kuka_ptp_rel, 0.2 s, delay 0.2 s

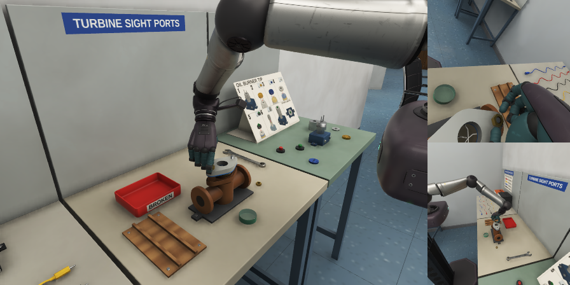R joints -24 84 -54 68 -101 -95 16, 548 44 132, 0 -1 -100, -57 82 -1, 14, tips 17 26 107, 18 67 107, 6 43 74, -10 40 66, -21 39 59. Torso joints 922. Base. Camera 121 543 505, 58 -71 -40, -78 -63 -1

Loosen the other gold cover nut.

PTP_REL {A1 -2.51, A2 -3.42, A3 1.79, A4 10.62, A5 11.94, A6 10.22, A7 10.47}
GRIP(14.4)
